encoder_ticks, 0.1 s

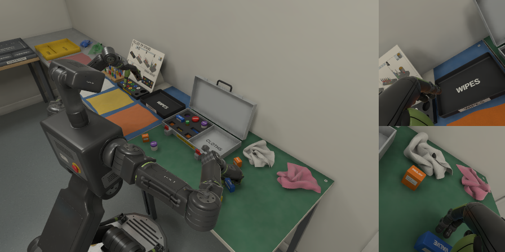R joints 62 95 -82 126 -139 60 -100, 377 -447 34, 0 0 -100, 86 -52 0, 41, tips 15 19 125, 24 75 125, 6 75 125, -10 40 66, -22 39 60. L joints 73 56 -42 105 64 -97 36, 514 300 247, 0 0 -100, -100 0 0, 96, tips 15 12 123, 21 -106 124, 4 -106 125, -13 -107 122, -28 -104 102. Torso joints 357. Base. Camera -298 -767 937, 61 49 -62, 61 -79 -2
2748,3131,1119,3480,470,2734,905,41,15,19,125,24,75,125,6,75,125,-10,40,66,-22,39,60,2882,2679,1569,3247,2772,948,2459,96,15,12,123,21,-106,124,4,-106,125,-13,-107,122,-28,-104,102,357,0,0,2048

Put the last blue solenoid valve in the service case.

2748,3130,1119,3480,470,2735,905,38,15,22,125,24,72,125,6,73,125,-10,40,66,-21,39,59,2882,2679,1568,3247,2772,948,2459,96,15,12,123,21,-106,124,4,-106,125,-13,-107,122,-28,-104,102,357,0,0,2048
